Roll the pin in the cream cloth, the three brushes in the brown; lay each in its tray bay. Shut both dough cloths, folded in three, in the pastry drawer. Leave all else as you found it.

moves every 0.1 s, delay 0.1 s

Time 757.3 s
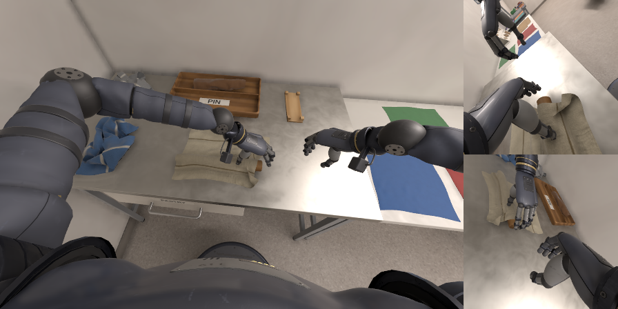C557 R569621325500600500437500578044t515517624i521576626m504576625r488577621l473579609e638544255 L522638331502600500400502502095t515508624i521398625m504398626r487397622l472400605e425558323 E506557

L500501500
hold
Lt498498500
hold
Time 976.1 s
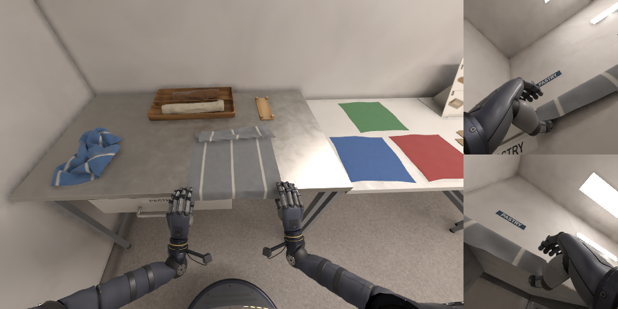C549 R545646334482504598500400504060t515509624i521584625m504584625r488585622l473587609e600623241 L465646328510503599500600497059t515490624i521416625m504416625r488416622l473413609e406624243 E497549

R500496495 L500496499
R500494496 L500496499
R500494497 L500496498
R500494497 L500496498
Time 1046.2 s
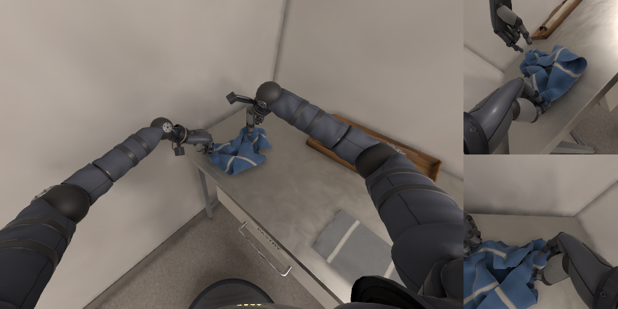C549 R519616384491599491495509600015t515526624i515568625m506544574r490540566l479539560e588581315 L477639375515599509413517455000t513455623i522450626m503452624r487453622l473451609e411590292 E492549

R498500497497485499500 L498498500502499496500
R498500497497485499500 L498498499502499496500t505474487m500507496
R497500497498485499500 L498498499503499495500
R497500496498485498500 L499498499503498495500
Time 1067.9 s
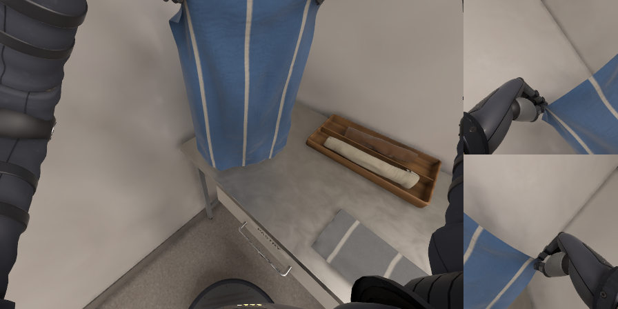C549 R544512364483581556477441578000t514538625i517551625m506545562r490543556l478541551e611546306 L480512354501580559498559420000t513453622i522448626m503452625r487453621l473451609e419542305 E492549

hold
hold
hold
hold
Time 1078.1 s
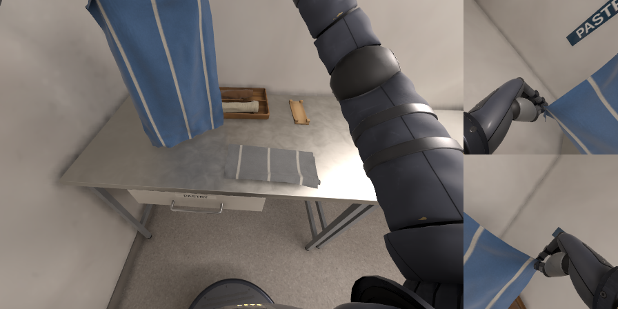C549 R485511408465581547452441565000t514538625i517551626m506545562r490543556l478541551e558536325 L428511377481581556526559424000t513453622i522449626m503452625r487453621l473451609e396540293 E492549

E567471
E575468
E559474
hold
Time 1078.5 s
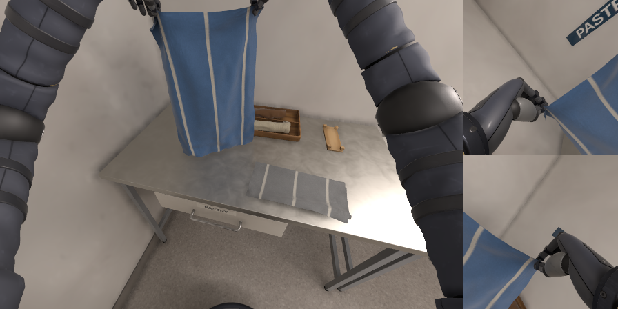C543 R525513406476581554468441574000t514538625i517551626m506545562r490543556l478541551e578538309 L463513388494581559508559420000t513453622i522449626m503452625r487453621l473451609e413542314 E505543

hold
hold
hold
hold
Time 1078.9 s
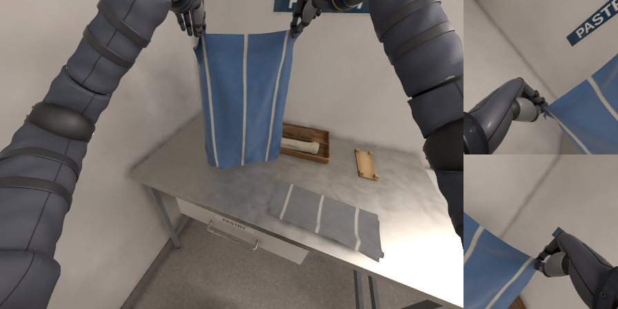C540 R546514402483581556477441577000t514538625i517551626m506545562r490543556l478541551e586539299 L482514391501581559499559419000t513453622i522449626m503452625r487453621l473451609e424544323 E511540

hold
hold
hold
R499499498500502500500 L500500502500501500500
R498500497501503500500 L499500505501503500500
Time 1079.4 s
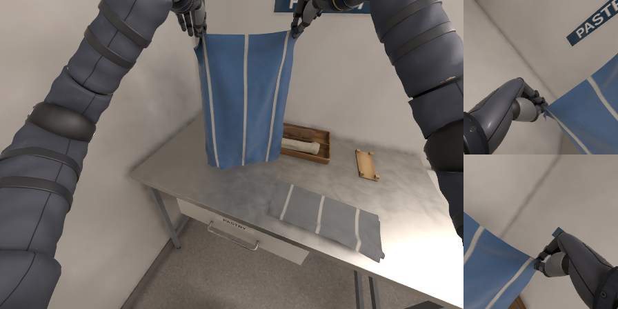C540 R546514402483581556477441577000t514538625i517551626m506545562r490543556l478541551e586539299 L482514392501581559499559419000t513453622i522449626m503452625r487453621l473451609e424544323 E511540

R497500496501505500500 L498500508501505500500
R496501496501507500500 L497501511501507499500
R496500495502508500500 L497501512502507499500
R496500494502507500500 L497501511502507499500
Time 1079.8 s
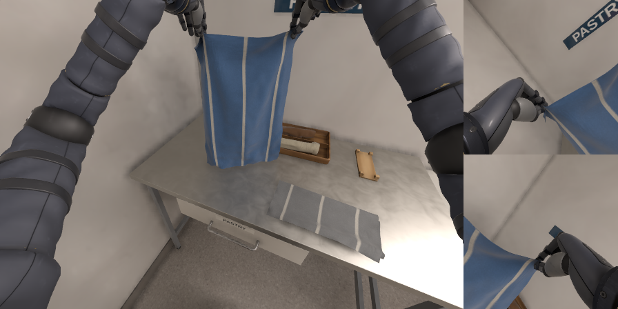C540 R545514400488580559484440578000t514538625i517551626m506545562r490543556l478541551e587540299 L482515396506580560492560421000t513453622i522449626m503452625r487453621l473451609e422545323 E511540

R496500494501507500500 L498500511502507499500
R496501495501508500500 L498500511502507500500
R495500495502507500500 L498500511502507500500
R495500495502507500500 L497501511501507499500
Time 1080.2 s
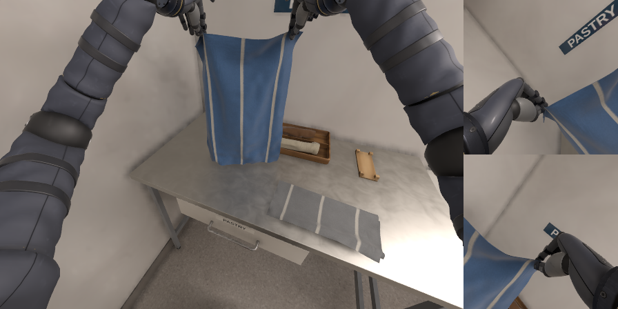C540 R543515398495578562493438578000t514538625i517551626m506545562r490543556l478541551e588541299 L481515401513578561484563424000t513453622i522450626m503452625r487453621l473451609e420548323 E511540

R496501495501507500500 L497501511501507499500
R496501494501508500500 L498500511502507499500
R496500494501508499500 L498500511502507500500
R496500495502507499500 L498501511502507500500
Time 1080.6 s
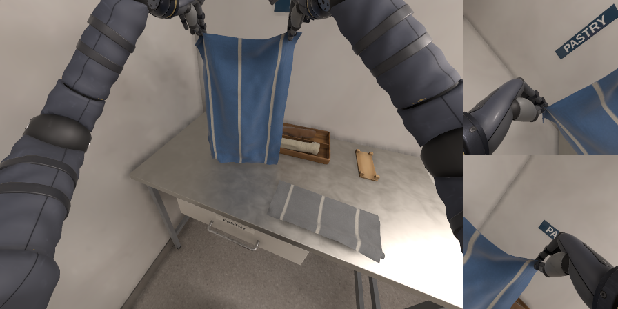C540 R542515396502577564502436577000t514539625i517551626m506545562r490543556l478541551e587541299 L480515406521577561477564427000t513453622i522450626m503452625r487453621l473451609e419549322 E511540

R496501495502507500500 L498500511502507499500
R496501495501508500500 L498500512502507499500
R495500495501508500500 L498501512501507499500
R495500495502507500500 L498501511501507499500
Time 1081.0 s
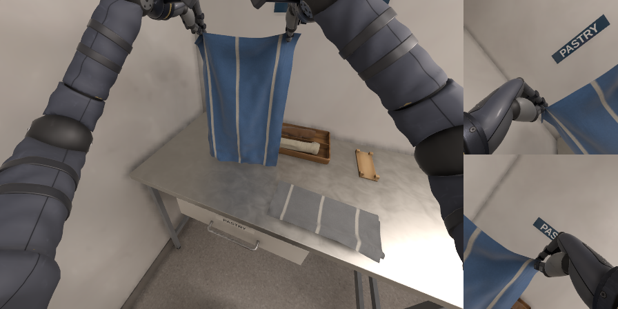C540 R540515394510575565510434575000t514539625i517551626m506545562r490543556l478541551e585541300 L480515411528575560469566431000t512453622i522450625m503452625r487453621l473451609e419550323 E511540

R496500495502507500500 L498500511502507500500
R497500495501507500500 L498500511502507500500
R497500495501506500500e496495500 L498500509502505499500
R498501497501504500500 L498500506501503499500
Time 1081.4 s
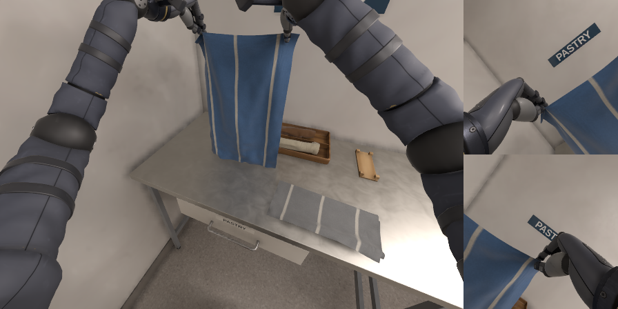C540 R539515392516574566518432572000t514539625i517551626m506545562r490543556l478541551e582540301 L479516416534574558463568436000t512452622i522451625m503451625r487453621l473451609e421550323 E511540

R499500498 L499500503
R500500499500501500500t505535484 L500499500500501500500
L501499499
hold
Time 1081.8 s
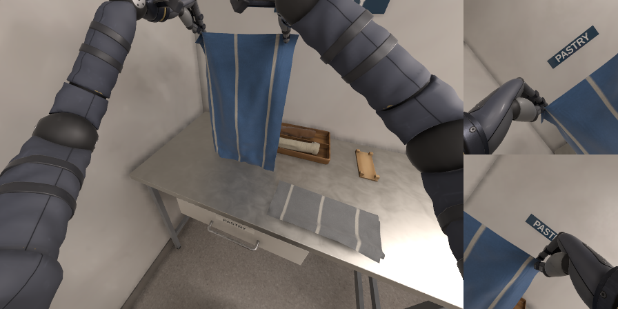C540 R538516391519573566520432570000t514539625i517551626m506545562r490543556l478541551e581539301 L479516417536573558462568438000t512452622i522451625m503451625r487453621l473451609e422550323 E511540

hold
hold
hold
hold
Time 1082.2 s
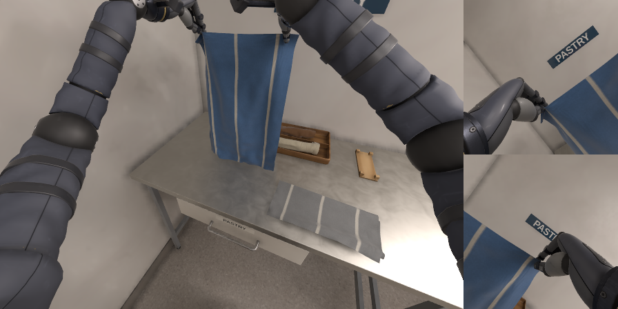C540 R538516391519573566520432570000t514539625i517551626m506545562r490543556l478541551e581539301 L479516417536573558462568438000t512452622i522451625m503451625r487453621l473451609e422550323 E511540

hold
hold
hold
hold
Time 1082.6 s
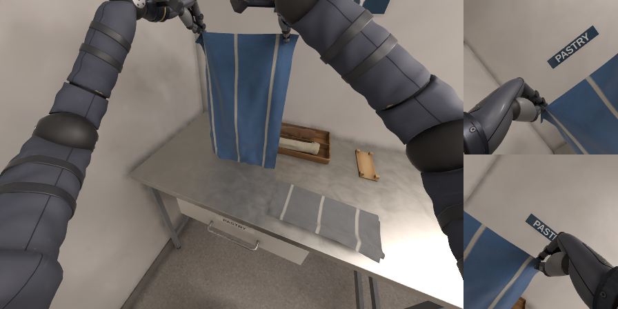C540 R538516391519573566520432570000t514539625i517551626m506545562r490543556l478541551e581539301 L479516417536573558462568438000t512452622i522451625m503451625r487453621l473451609e422550323 E511540

hold
R500499499
hold
hold
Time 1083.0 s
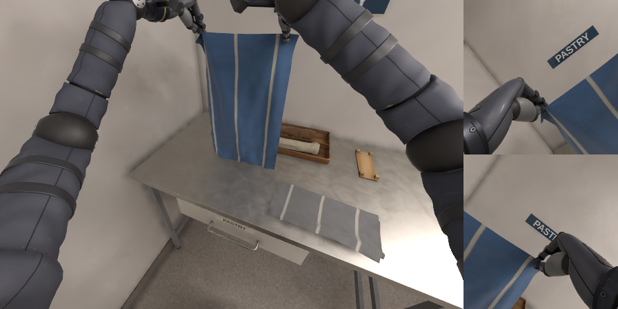C540 R538515391519573566520432570000t514539625i517551626m506545562r490543556l478541551e581539301 L479516417536573558462568438000t512452622i522451625m503451625r487453621l473451609e422550323 E511540

hold
hold
hold
hold
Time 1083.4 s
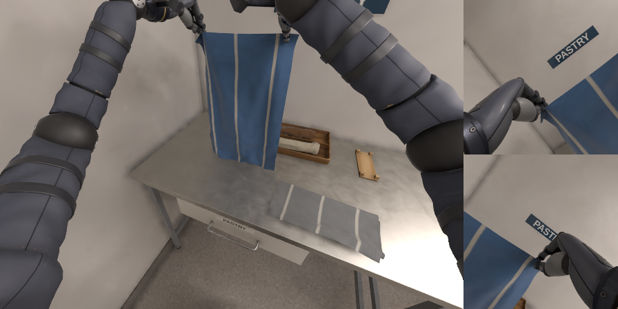C540 R538515391519573566520432570000t514539625i517551626m506545562r490543556l478541551e581539301 L479516417536573558462568438000t512452622i522451625m503451625r487453621l473451609e422550323 E511540

hold
R499505497 L499504498
R498510494 L498509495
R497514492 L496514491
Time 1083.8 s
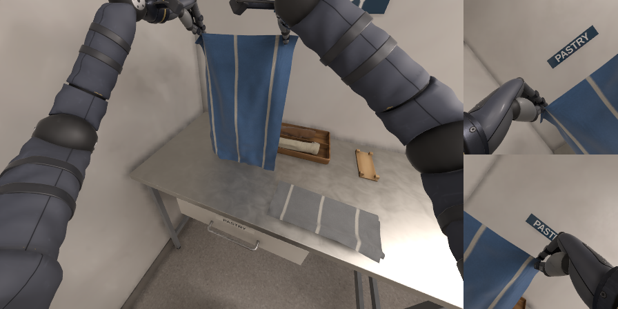C540 R538517390518573566520432570000t514539625i517551626m506545562r490543556l478541551e581539301 L478517417536573558462568438000t512452622i522451625m503451625r487453621l473451609e421551323 E511540

R495517489499500501500 L495517488499500501500
R494516486 L494517486e482510493
R494514485499500500500 L493514485
R493511484498500500500 L493510483499501500500
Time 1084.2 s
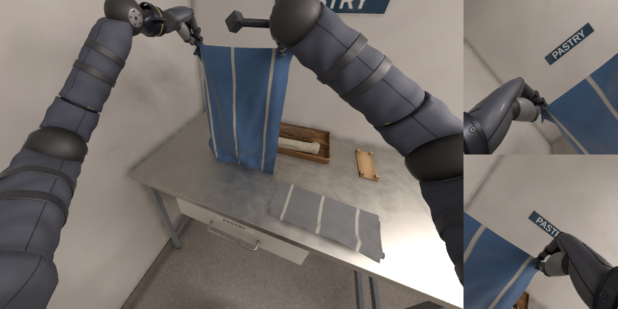C540 R536524385518574565520433571000t514539625i517551626m506545562r490543556l478541551e583544301 L476524411535574558461567437000t512452622i522451625m503451625r487453621l473451609e415556321 E511540

R493509482 L492508482
R492507481 L492507481498500501500
R491506480498500500500e500499500 L491507480
R491506479498500501500e500498500 L491506479
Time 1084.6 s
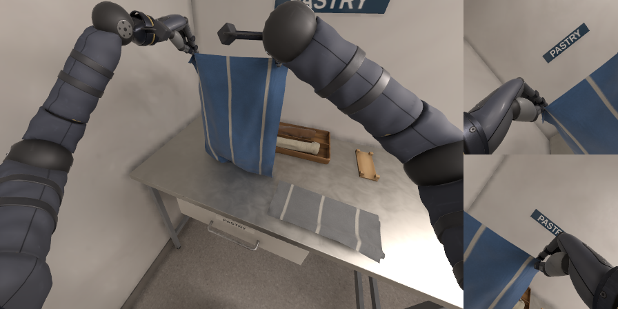C540 R532528377518575564520434572000t514539625i517551626m506545562r490543556l478541551e585547301 L473528403534575556460566436000t512452622i522451625m503451625r487453621l473451609e407560317 E511540

R492506479 L491507479499501501500
R492508481498501500500 L491507481498501501500
R492510483497501500500 L492509483497500501500
R492512484497500501500e502497499 L493512483
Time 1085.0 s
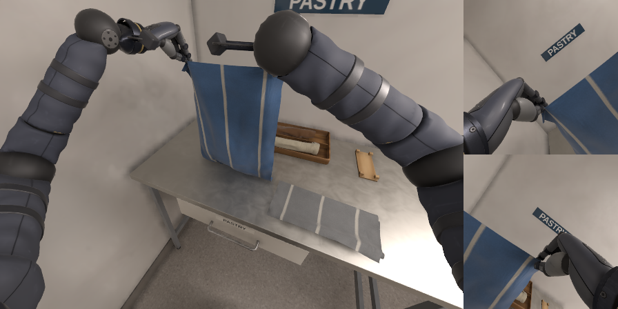C540 R528531368518577562521436574000t514539625i517552626m506545562r490543556l478541551e584547301 L469531395534577555459564435000t512452622i522451625m503451625r487453621l473451609e400563312 E511540

R493513484e506492497 L494513484498500501500
R494512483498500501500e505490497 L494513484497500502500
R493513483497500501500e503492498 L493514484
R493514484497500501500e502491498 L493514484498501501500
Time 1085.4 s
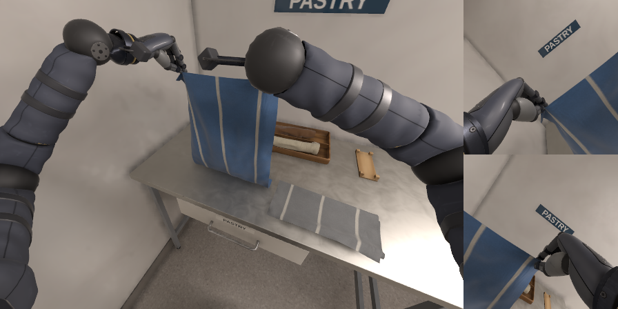C540 R525537361516579559522438576000t514539625i517552626m506545562r490543556l478541551e586545300 L466537388532579552458561433000t512452622i522451625m503451625r487453621l473451609e394565307 E511540

R493515485497500500500e504489497 L493515484497501501500
R493514485497500500500e502487497 L493515484
R493514484497500501500e500490498 L494514484498500501500
R493513484e500490498 L494513484498500502500
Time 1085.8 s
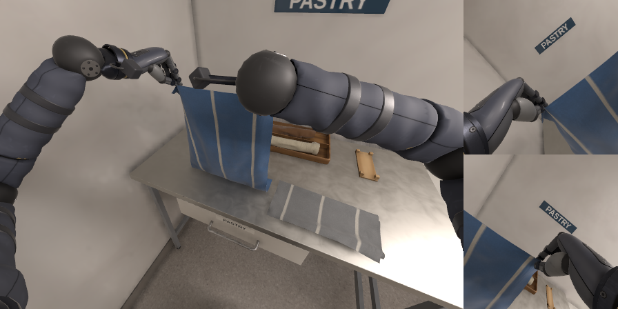C540 R522544354516581556522442578000t514539625i517552626m506545562r490543556l478541551e587540299 L462544380531581550457559431000t512452622i522451625m503451625r487453621l473451609e387566300 E511540

R494513484498500501500e499489498 L494513484498500502500
R494514484497500501500e498489498 L493514484498500501500
R493514484e497488498 L493514485498500501500
R492514484498500500500e496488498 L493514485498500501500
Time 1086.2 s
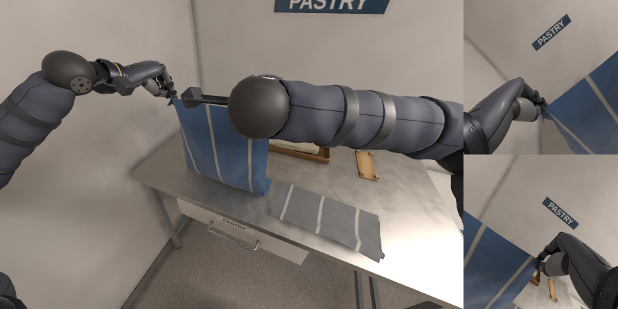C540 R519550347515583554523444580000t514540625i517552626m506545562r490543556l478541551e587536298 L459550373529583547456556429000t512452622i522451625m503451625r487453621l473451609e381566293 E511540

R493513485497500500500e495488498 L494513485498500501500
R495511488e496491499 L495511487
R497508492499500501500e497493499 L497508491499501500500
R498505495 L498505496
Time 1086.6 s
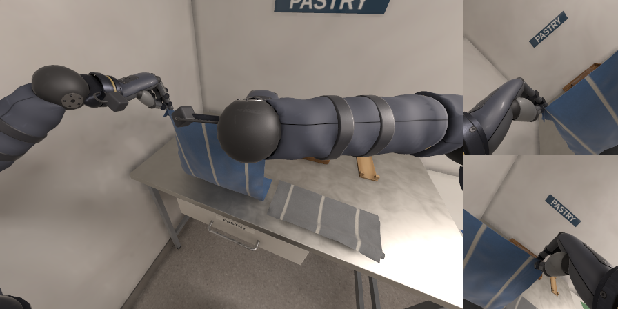C540 R517556341515584552523446581000t514540625i517552626m506545562r490543556l478541551e585531298 L457556368528584546456554428000t512452622i522451625m503451625r487453621l473451609e376565285 E511540

L500501499
hold
hold
R501499500
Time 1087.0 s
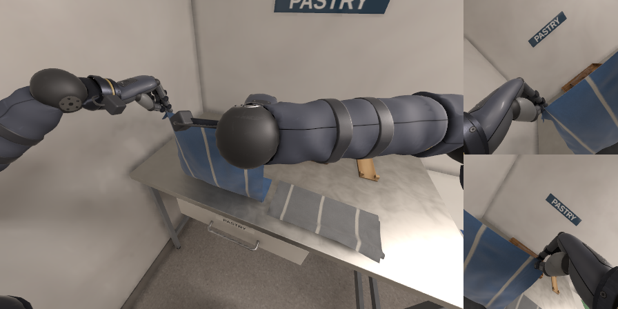C540 R516556340514585551523447581000t514540625i517552626m506545562r490543556l478541551e584530297 L457556367528585545455553428000t512452622i522451625m503451625r487453621l473451609e375564283 E511540

hold
hold
R500500500
hold
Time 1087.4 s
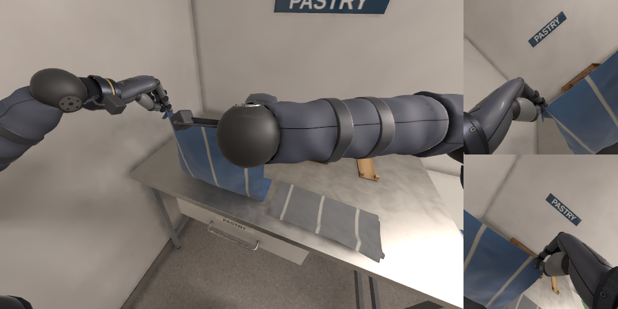C540 R516556340514585551523447581000t514540625i517552626m506545562r490543556l478541551e584530297 L457556367528585545455553428000t512452622i522451625m503451625r487453621l473451609e375564283 E511540

hold
hold
hold
hold
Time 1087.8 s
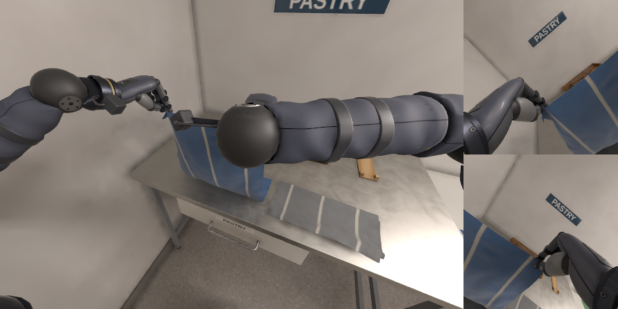C540 R516556341514585551523447581000t514540625i517552626m506545562r490543556l478541551e584530297 L457556367528585545455553428000t512452622i522451625m503451625r487453621l473451609e375564283 E511540

hold
hold
hold
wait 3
R502502504e502497498 L501502504
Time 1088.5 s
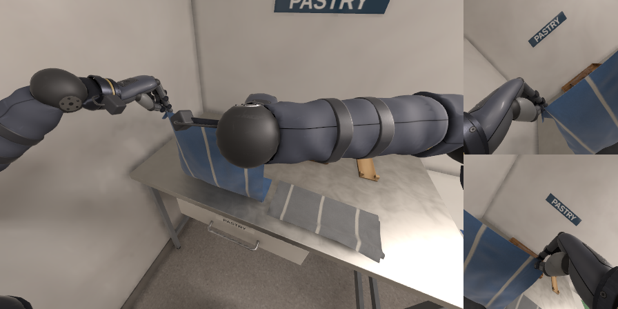C540 R516556341514585551523447581000t514540625i517552626m506545562r490543556l478541551e584530297 L457556367528585545455553428000t512452622i522451625m503451625r487453621l473451609e375564283 E511540

R503504508e503494497 L503504508500499500500
R506506513e505494496 L506507512
R508509516e506499497 L507509516
R508511516499500500500 L507510517499500501500
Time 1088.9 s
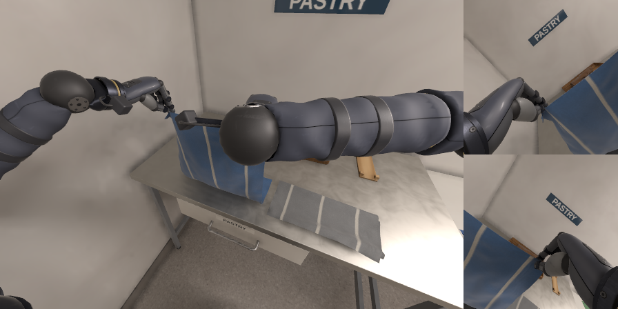C540 R517558344514585551523447581000t514540625i517552626m506545562r490543556l478541551e586529296 L458558370528585545456553428000t512452622i522451625m503451625r487453621l473451609e377566286 E511540

R507512515 L507511515
R507512515 L507512514
R506513514 L506513514
R506514513499500500500 L506514514
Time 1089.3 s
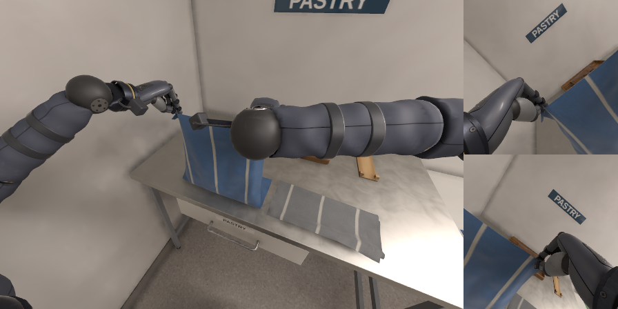C540 R521563351514585550523448582000t514540625i517552626m506545562r490543556l478541551e588532296 L461563377527585544455552427000t512452622i522451625m503451625r487453621l473451609e381570291 E511540

R506515513 L506515513499499501500
R506515514 L506515513
R506515513e505507500 L506515513
R506515513499500501500e503506500 L506516513499500500500
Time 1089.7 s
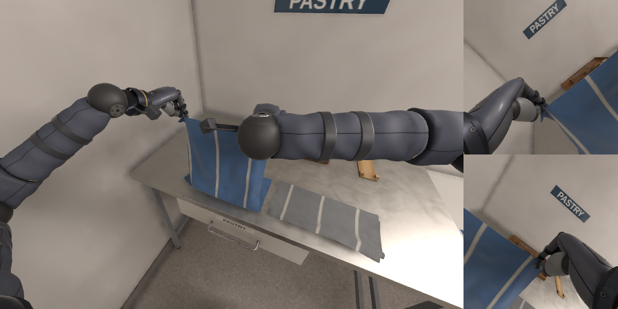C540 R523570357515586549523449583000t514540625i517552626m506545562r490543556l478541551e590536297 L463570383526586544455551426000t512452622i522451625m503451625r487453621l473451609e385574295 E511540

R506515513e503510501 L506515513
R507515513e503516502 L506515513
R507516513 L506515514500500501500
R507515513 L506515514
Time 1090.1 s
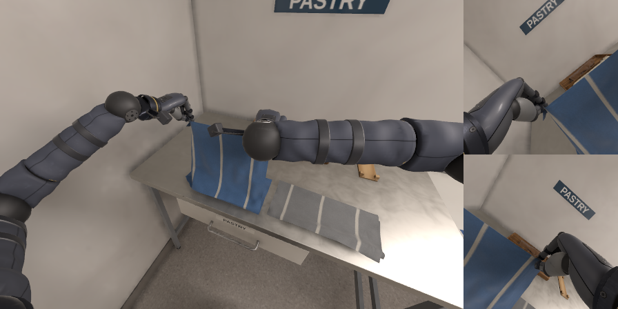C540 R526577363514586548524450583000t513540625i517552626m506545562r490543556l478541551e591541297 L466577389526587543455550426000t512452622i522451625m503451625r487453621l473451609e389577299 E511540

R506515513500500500500 L506515513
R506515513 L505515512
R505515512 L505515513
R506516512 L506515513
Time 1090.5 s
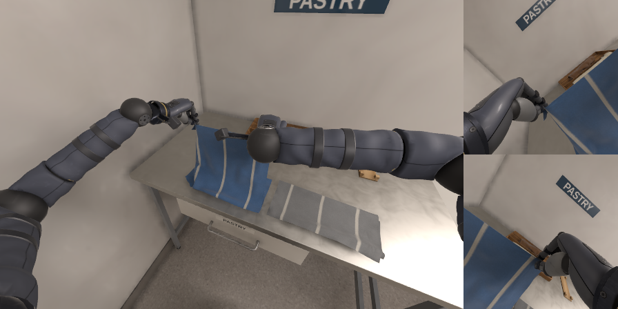C540 R528583369514587548524450583000t513540625i517552626m506545562r490543556l478541551e592546298 L469583395526587543455550426000t512452622i522451625m503451625r487453621l473451609e393580302 E511540

R506515513 L506515513
R506515514 L506515513
R506514513e499507501 L506515513
R506514513e498503501 L506514514
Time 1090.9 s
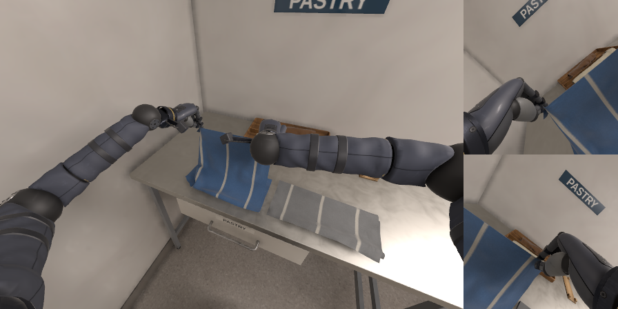C540 R531590375514587548524450583000t513540625i517552626m506545562r490543556l478541551e592550298 L471590401526587543455550426000t512452622i522451625m503451625r487453621l473451609e398583304 E511540

R507513514e498505501 L506512514
R507511515 L506511515
R507511515 L507511516e513500508
R508510516 L507510516
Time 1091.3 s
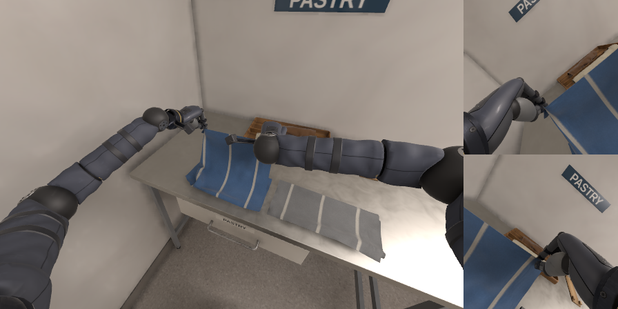C540 R534595381514587548524450583000t513540625i517552626m506545562r490543556l478541551e592552299 L474595407526587543455550426000t512452622i522451625m503451625r487453621l473451609e403585308 E511540

R508509516 L507509516
R506508513 L506508513
R505505510 L504505510
hold
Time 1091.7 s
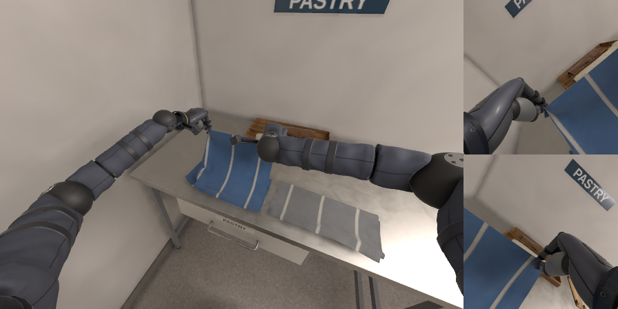C540 R537600388514587548524450583000t513540625i517552626m506545562r490543556l478541551e590555299 L477601414525587543455550426000t512452622i522451625m503451625r487453621l473451609e409586311 E511540

hold
L500499499
hold
hold
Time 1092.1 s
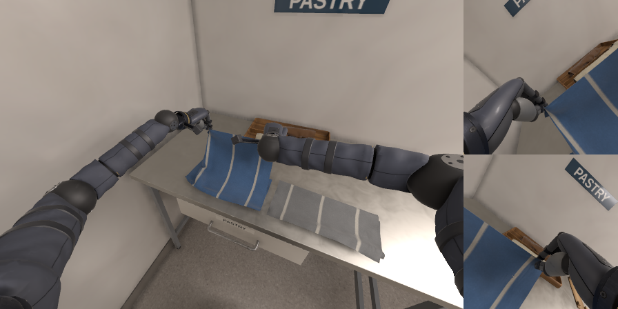C540 R537601389514586548524450583000t513540625i517552626m506545562r490543556l478541551e590556299 L478601415525587543455550426000t512452622i522451625m503451625r487453621l473451609e411586312 E511540

hold
hold
hold
R499492497 L498492496
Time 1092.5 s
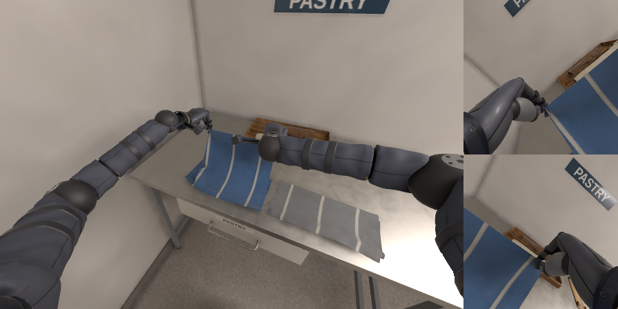C540 R537601389514586548524450583000t513540625i517552626m506545562r490543556l478541551e590556299 L478601415525587543455550426000t512452622i522451625m503451625r487453621l473451609e411586312 E511540

R497484493 L496484493
R495479487 L494478488
R493477483 L493477483499501500500
R492481482499499500500e503486498 L492482481
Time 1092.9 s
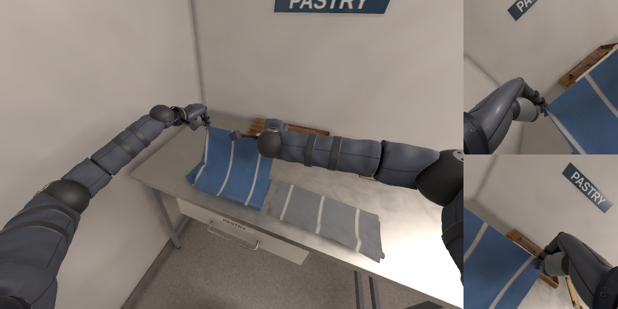C540 R536594385514586548524450583000t513540625i517552626m506545562r490543556l478541551e591553299 L476594411526587543455550426000t512452622i522451625m503451625r487453621l473451609e407585311 E511540

R492488482e503489498 L492488481500501499500
R492496481501500500500e502497499 L491496481502500498500
R491502480502500499500 L491502480503500498500
R491510479503500499500 L491510479504500497500
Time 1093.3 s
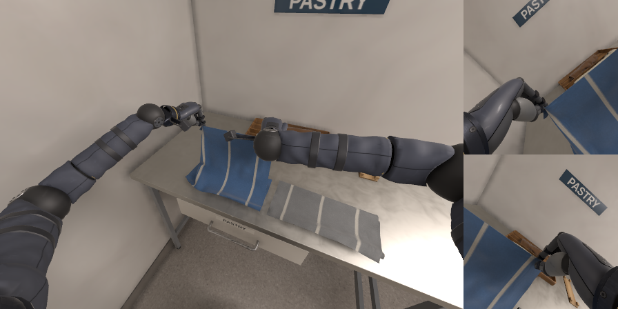C540 R532590377514586549523449583000t513540625i517552626m506545562r490543556l478541551e593550298 L472590403527586544455552427000t512452622i522451625m503451625r487453621l473451609e400584306 E511540

R491515478504500499500e496508502 L490515479506500496500
R491518479504499499500e496509502 L491519480506501496500
R492518481504498499500e498510501 L492519481505501496500e491504487
R493519483504498499500e498511501 L492519482505500497500e487510477
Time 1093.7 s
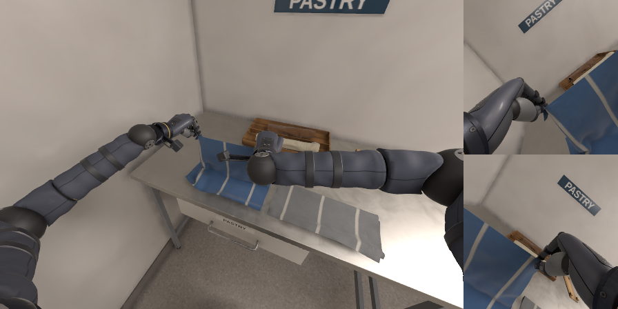C540 R528596368514583554521444580000t513540625i517552626m506545562r490543556l478541551e592553298 L469597394532580551458560432000t512452622i522451625m503451625r487453621l473451609e392588296 E511540

R493520483504498499500 L492520482505500497500
R493520483503498499500 L493521483505500496500
R493521483503498499500 L493521483505500496500
R493521483504497499500 L493522483505500497500
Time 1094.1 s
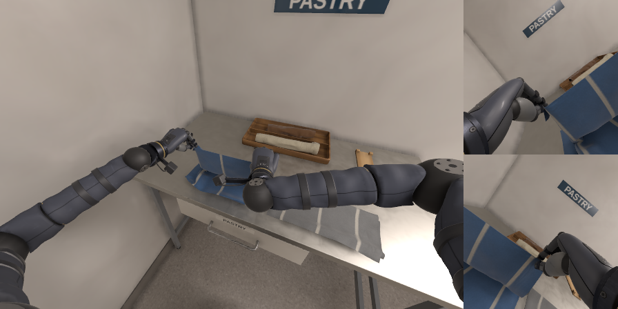C540 R525605361514579559518439577000t513540625i517551626m506545562r490543556l478541551e591558299 L465605387536574557461567437000t512452622i522451625m503451625r487453621l473451609e387593285 E511540

R493521483504497499500e495513501 L493521483506500497500
R493520483503498499500e491512502 L493520483506500496500
R493519483503499499500 L493520483506500496500
R493520483503498500500e495523498 L492521483507500496500
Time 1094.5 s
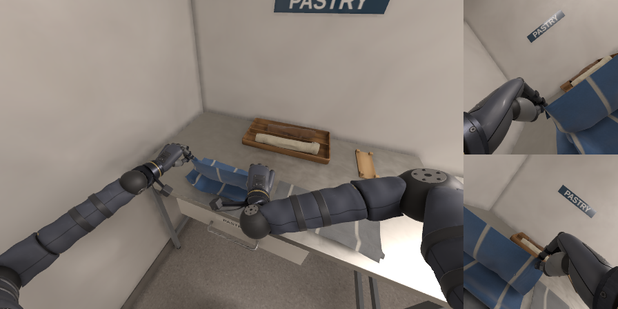C540 R522614353513576564514435574000t513540625i517551626m506545562r490543556l478541551e588565300 L462614379540567563465575443000t512452622i522451625m503451625r487453622l473451609e387603273 E511540

R493521483504498500500e499530495 L492521483507500496500
R494520483504498499500e498532493 L493521484506500496500
R494520483503498499500e498531492 L493521484506500496500
R494520484503498500500e498531490 L492521483507500496500
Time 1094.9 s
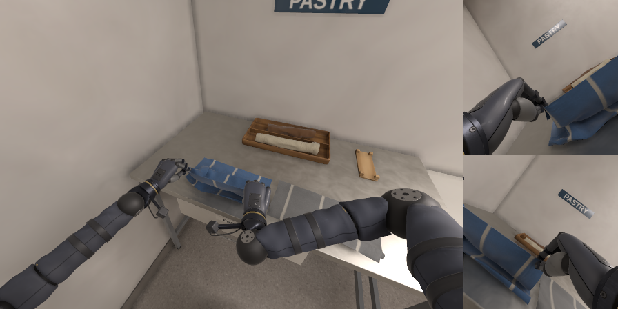C540 R518623346511572568511431571000t513540625i517551626m506545562r490543556l478541551e586576298 L459623372543557569470582451000t512452622i522451625m503451625r487453622l473451609e390612261 E511540

R493520483503498500500e498530489 L492521483507500496500
R493519483503498499500e497529488 L493520483507500495500
R493519482503498499500e498529487 L493520482507500495500
R493519482503497500500e499528485 L492520482508500495500
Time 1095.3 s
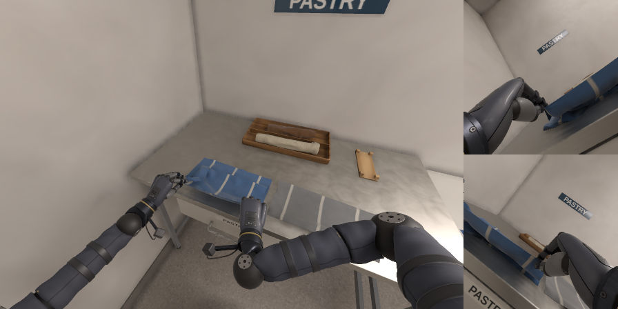C540 R515631339510569572509428568000t513540625i517551626m506545562r490543556l478541551e585590293 L456632365547546575476589460000t512452622i522451625m503451625r487453621l473451609e394617250 E511540

R493519482503497500500e499526484 L492520482509500495500
R493518482503497500500e499525483 L492519482509500494500
R493517482502497500500e499524483 L492518482509500494500
R495514485502497500500e500519485 L494515485507500495500
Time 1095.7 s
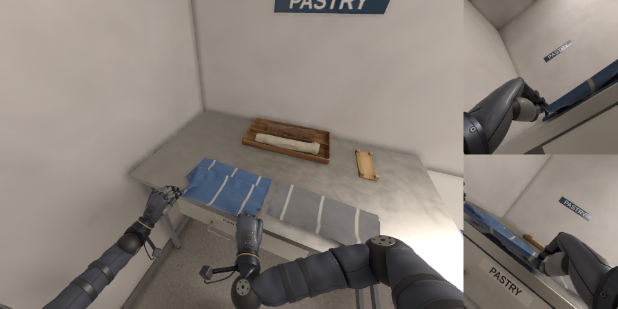C540 R512639331507566575506425566000t513540625i517551626m506545562r490543556l478541551e584602286 L452640357550532581483595473000t512452622i522451625m503451625r487453621l473451609e399621243 E511540

R496510489e500513489 L496511490505501497500
R498505494501499500500e499507494 L498506495
L499502499501500500500
hold
